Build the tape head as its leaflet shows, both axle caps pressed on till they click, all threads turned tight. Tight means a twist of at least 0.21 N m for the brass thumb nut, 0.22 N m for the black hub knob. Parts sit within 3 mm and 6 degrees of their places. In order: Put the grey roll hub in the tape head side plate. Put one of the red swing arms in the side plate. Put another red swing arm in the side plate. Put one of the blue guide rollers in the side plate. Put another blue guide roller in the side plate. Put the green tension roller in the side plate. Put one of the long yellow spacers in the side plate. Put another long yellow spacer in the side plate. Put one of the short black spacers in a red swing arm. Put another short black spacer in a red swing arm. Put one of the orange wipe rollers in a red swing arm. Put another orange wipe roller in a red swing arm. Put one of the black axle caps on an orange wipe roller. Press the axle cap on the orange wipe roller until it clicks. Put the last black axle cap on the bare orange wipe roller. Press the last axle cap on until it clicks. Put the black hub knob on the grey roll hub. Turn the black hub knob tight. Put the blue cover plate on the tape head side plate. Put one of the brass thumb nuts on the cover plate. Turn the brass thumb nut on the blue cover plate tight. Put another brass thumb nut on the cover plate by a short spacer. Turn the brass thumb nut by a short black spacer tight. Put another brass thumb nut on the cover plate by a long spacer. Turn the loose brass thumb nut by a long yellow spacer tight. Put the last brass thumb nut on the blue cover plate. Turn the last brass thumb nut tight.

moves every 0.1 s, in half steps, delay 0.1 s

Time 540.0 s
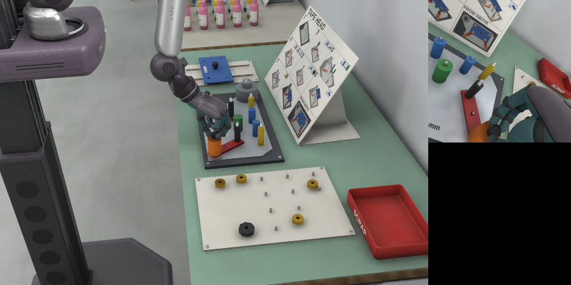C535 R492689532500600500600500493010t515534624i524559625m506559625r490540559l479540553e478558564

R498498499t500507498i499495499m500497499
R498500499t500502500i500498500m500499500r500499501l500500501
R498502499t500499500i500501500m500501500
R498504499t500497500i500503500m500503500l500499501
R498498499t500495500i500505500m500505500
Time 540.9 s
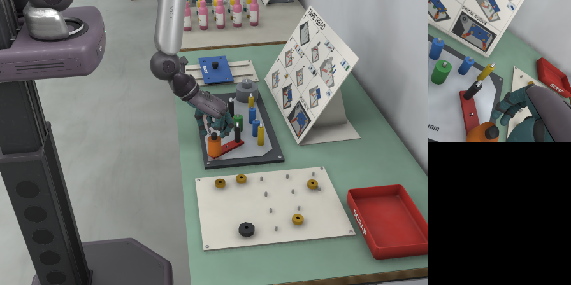C535 R493688532500600500600500491042t515517624i524576626m506574626r491540560l478540555e477556563

R522482400500524500500r500500504
R529494384501526498500r500500502l500500502e522498421
R528506376500524500500r500500502e525512416
R529512375500524500500l500500502e523518415
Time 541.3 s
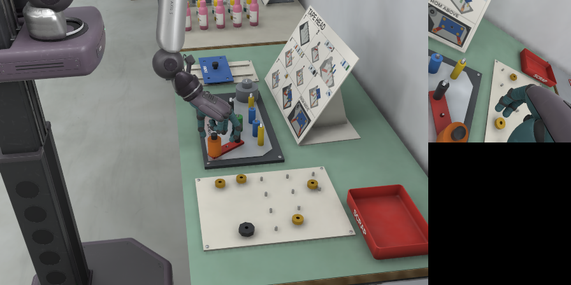C535 R496684518500600500598500479063t515508624i524586625m506586625r490540564l478540557e479552553

R529518375500524500500e521522411
R529520375500524500500l501499502e517524414
R529524375500524500500e514528415
R530524377500524500500e511530417
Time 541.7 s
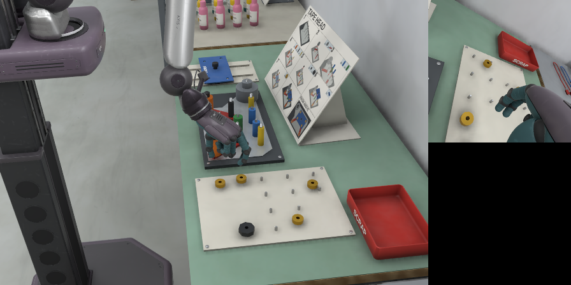C535 R501686497500600500594500465063t515508624i523586625m506586625r490540566l478540559e482555538

R530528377500526500500
R529530379498526499500
R528534385498524499500
R526536393498524499500
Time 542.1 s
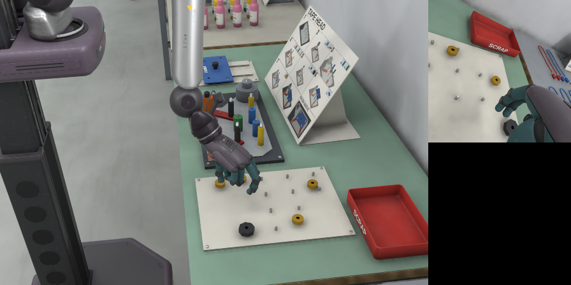C535 R506691476499600501588501452063t515508624i523586625m506586625r490540566l479539560e484560524

R521536411498520499500
R516536432499518497500
R508530459
R503524481
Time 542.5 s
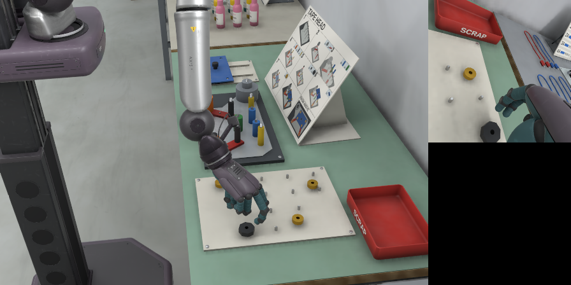C535 R510698460500600500581500441063t515508624i523586625m506586625r490540566l479539560e484568513

R499512493500502500500
R498506499
hold
hold
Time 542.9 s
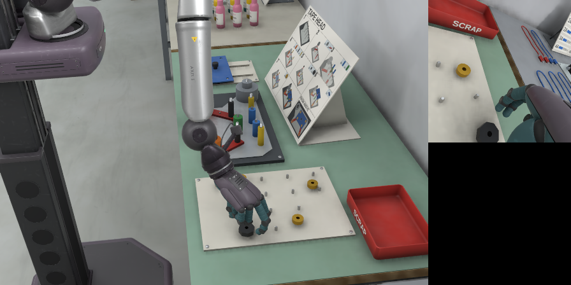C535 R511701457500600500580500439063t515508624i523586625m506586625r490540566l479539560e484571510

hold
hold
hold
R499498502
R498498504
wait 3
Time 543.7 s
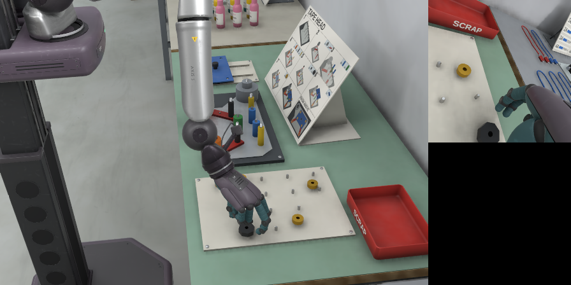C535 R511701458500600500579500439063t515508624i523586625m506586625r490540566l479539560e484571511

R496512500t500506500i500493500m500494500
R496524500t500512500i500487500m500488500
R496532500t500512500i500488500m500488500
R498528499t500511500i500488500m500488500e506530506
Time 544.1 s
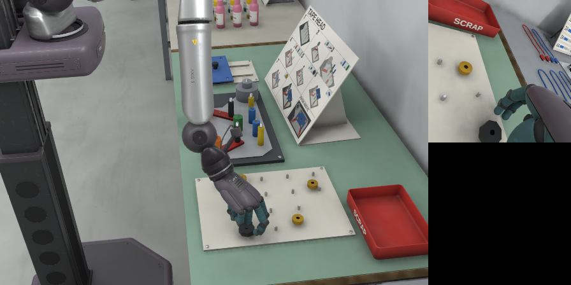C535 R511703458500600500579500439046t515516624i524577625m506578626r490540566l479539560e484573511

R498518499t500509500i500496500m500495500
R497510501t500502500i500496500m500494500
Rt500501499i500499500m500498499
Rt501508498i499494499m500494498r500500498l500500498
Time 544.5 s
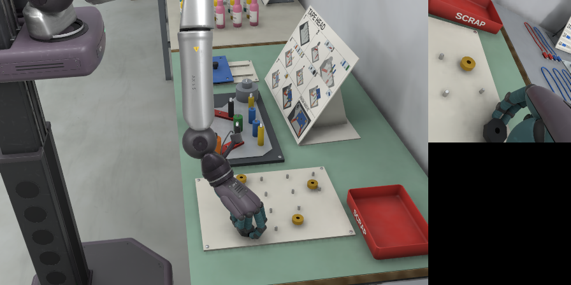C535 R511706457500600500579500439033t515522625i524570625m506570626r490540566l479539560e485577511

Rt501517496i499492498m500492497r500500497
R498498499500498500500t501513497i499494498m500494498l501500497
R499486502500492500500t501513497i500493498m500493498r500500497l501501497
R499472506500484500500r500500497
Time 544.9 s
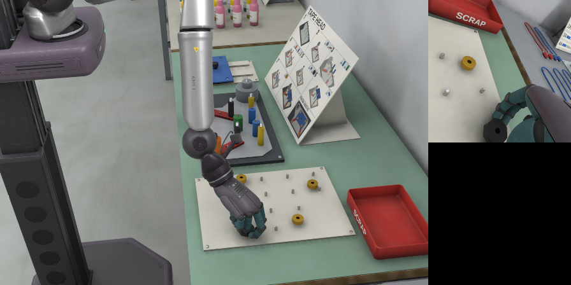C535 R510707457500600500580500440030t515523624i523569625m506568625r490540563l479539557e485577511

R499456527500476500500i499493499l500500498
R499448552500468500500r500500497l500500498
R504444586500464500500
R506446612500460500500r500501497l500501498
